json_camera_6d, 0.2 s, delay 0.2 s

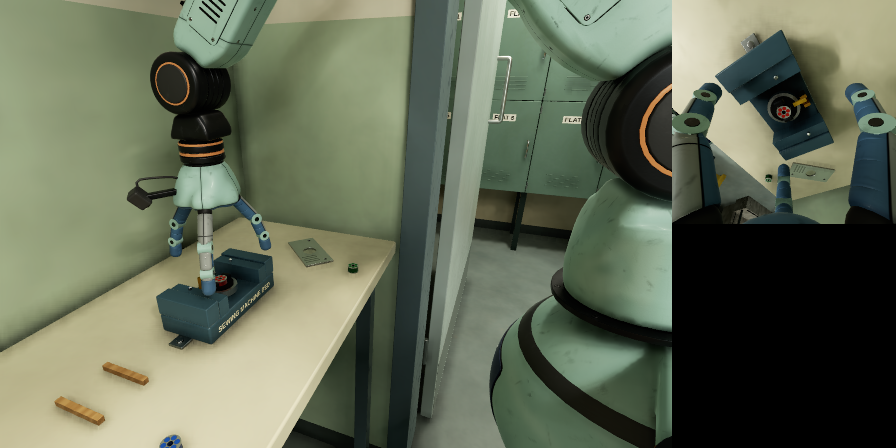R -183 51 579, 1 92 38, -15 -38 92, 142, tips 0 -82 147, 70 41 147, -71 41 146. Base. Camera 356, -1 -93 -38
{"arm": {"position": [-0.183, 0.051, 0.579], "rotation": [-0.989, 0.063, -0.133, -0.146, -0.376, 0.915], "gripper": 0.142, "thumb": [0.000, -0.082, 0.147], "index": [0.070, 0.041, 0.147], "middle": [-0.071, 0.041, 0.146]}, "base": [0.000, 0.000, 0.000]}

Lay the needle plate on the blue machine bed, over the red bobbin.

{"arm": {"position": [-0.162, 0.027, 0.598], "rotation": [-0.983, 0.082, -0.163, -0.182, -0.369, 0.911], "gripper": 0.115, "thumb": [0.000, -0.066, 0.146], "index": [0.054, 0.032, 0.146], "middle": [-0.053, 0.030, 0.147]}, "base": [0.000, 0.000, 0.000]}
